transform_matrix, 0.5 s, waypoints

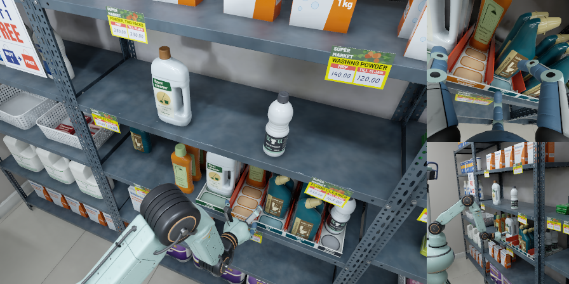R 590 -236 109, 95 -14 -26, -15 -99 1, 112, tips 0 -95 140, 41 24 147, -42 25 147. Base. Camera -40 -375 1071, 66 30 -69, 41 -91 0
matrix: 0.258 -0.146 0.955 0.590 -0.033 -0.989 -0.143 -0.236 0.966 0.005 -0.260 0.109; gripper: 0.112; thumb: 0.000 -0.095 0.140; index: 0.041 0.024 0.147; middle: -0.042 0.025 0.147
base: 0.000 0.000 0.000

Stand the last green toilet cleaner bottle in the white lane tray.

matrix: 0.258 -0.166 0.952 0.599 -0.038 -0.986 -0.162 -0.035 0.965 0.005 -0.261 0.107; thumb: 0.000 -0.096 0.140; index: 0.040 0.024 0.147; middle: -0.042 0.025 0.146
